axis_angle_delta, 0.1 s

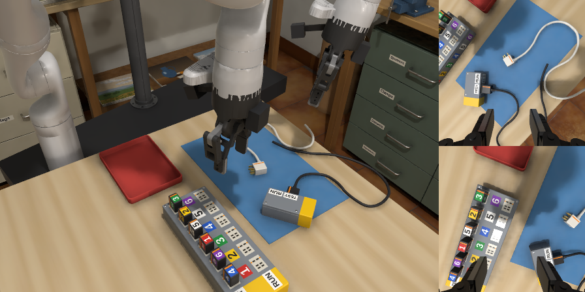R 544 -197 183, -5 -1 -100, -20 98 0, 58. L 548 42 208, -9 -28 -95, -50 84 -20, 43. Camera 920 -577 653, -56 52 -65, 68 73 0

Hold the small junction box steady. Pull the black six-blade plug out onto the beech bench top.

right position: 3.6 4.0 -2.7; rotation: -0.07 0.07 1.00 5.0
left position: 0.4 -0.8 -2.1; rotation: -0.48 0.24 0.84 13.6
